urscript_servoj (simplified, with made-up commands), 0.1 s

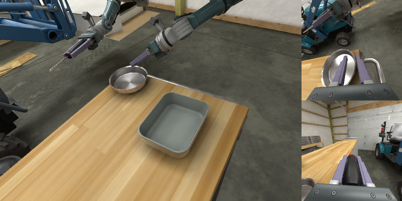R joints 2 40 -46 98 -124 -19 -19, 392 -82 1094, 83 56 -3, 55 -82 -12, 30. L joints -53 -4 -10 127 -138 41 -96, 182 19 1011, 57 -59 -57, -82 -46 -35, 27. Torso joints 767. Camera 419 609 1395, -30 -66 -69, -84 53 -14
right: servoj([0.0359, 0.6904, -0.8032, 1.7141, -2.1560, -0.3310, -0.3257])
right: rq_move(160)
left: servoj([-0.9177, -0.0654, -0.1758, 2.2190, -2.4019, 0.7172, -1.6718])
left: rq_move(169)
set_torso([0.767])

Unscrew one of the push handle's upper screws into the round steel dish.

right: rq_move(255)
left: servoj([-0.8818, -0.0424, -0.1797, 2.1291, -2.3551, 0.6608, -1.7072])
